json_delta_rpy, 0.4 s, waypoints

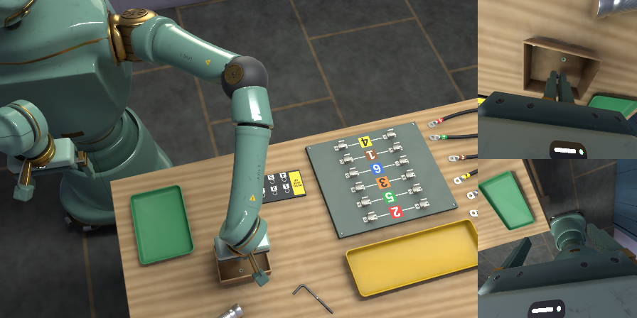R 409 49 1065, 0 0 -100, 0 -100 0, 110. L 588 396 891, -1 1 -100, 4 -100 -1, 6. Camera 829 328 1902, -43 9 -90, 18 98 2

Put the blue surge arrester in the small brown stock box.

{"right": {"position": {"x": -0.2, "y": 0.0, "z": 0.1}}, "left": {"position": {"x": 0.2, "y": -0.4, "z": -21.6}, "rotation": {"roll": -0.1, "pitch": -0.1, "yaw": -0.1}, "grip": 0.00}}
